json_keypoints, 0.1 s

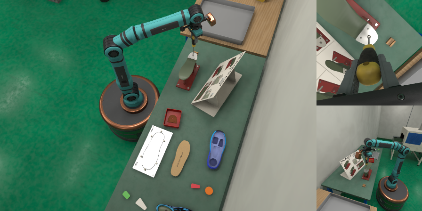R 538 256 324, 1 1 -100, -72 70 0, 31. Base. Camera 750 -811 1588, -21 38 -90, 95 31 -9
{"arm": {"points": [536.4, 254.3, 444.3, 555.9, 237.8, 324.3, 519.2, 273.4, 324.3]}, "base": [0.0, 0.0, 0.000]}

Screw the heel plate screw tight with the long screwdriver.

{"arm": {"points": [537.6, 254.6, 445.1, 558.2, 252.0, 325.1, 517.5, 260.4, 325.1]}}
